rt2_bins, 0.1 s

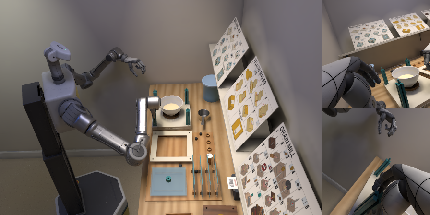R 565 -85 139, 3 11 -99, 33 94 11, 44, tips 14 21 134, 26 81 136, 7 80 135, -11 44 70. L 588 265 236, 19 -52 -83, -81 40 -44, 40, tips 14 -23 134, 26 -79 135, 7 -79 135, -11 -43 71. Base. Camera 139 -1576 1432, 24 74 -63, 93 -35 -6

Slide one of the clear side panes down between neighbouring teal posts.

0 128 128 128 128 128 128 146 128 128 128 128 128 128 128 128 128 128 128 128 128 128 128 128 128 128 157 128 128 128 128 128 128 128 128 128 128 128 128 128 128 128
